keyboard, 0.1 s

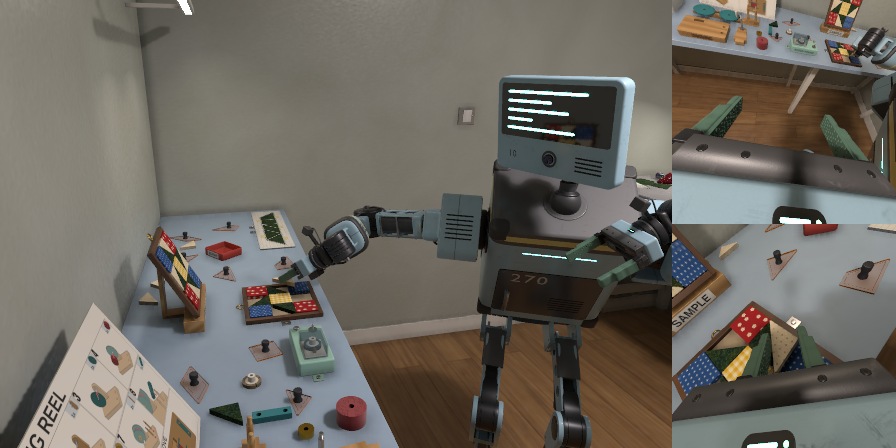R -140 585 1290, -72 59 36, 46 1 89, 37. L 518 388 905, -84 54 -4, -7 -3 100, 110. Base. Camera 637, 0 31 95, 100 0 0

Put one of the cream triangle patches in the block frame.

R> d2 f2 s2 e1 x5
